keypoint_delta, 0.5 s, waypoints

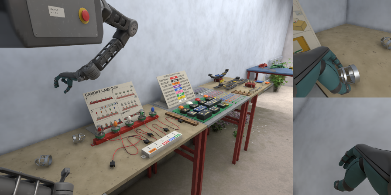R -498 262 963, -56 82 12, -80 -58 17, 42, tips 15 18 124, 24 75 126, 6 75 125, -10 40 66. L -362 555 448, -7 84 54, 99 -1 15, 30, tips 15 -16 125, 15 -79 126, 6 -43 74, -10 -40 66. Base. Camera 588, -1 32 95, 100 2 0

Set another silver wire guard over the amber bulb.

R500501501497497500504502499t500500500r500501499 L498499500486501497518500503t501480496i502522496m500500495r500500495
